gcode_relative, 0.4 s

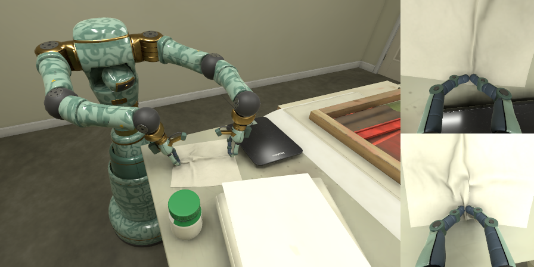R 473 135 864, 6 38 -92, 99 -17 -1, 0, tips 0 -8 98, 0 2 98. L 505 291 871, -3 -20 -98, -99 17 0, 0, tips 0 9 93, 0 -2 92. Camera 949 43 1332, -75 26 -60, 35 94 -2

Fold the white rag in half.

T2 G91 G1 X3.7 Y-0.7 Z6.8 A0.0 B0.0 C0.0 S24.4
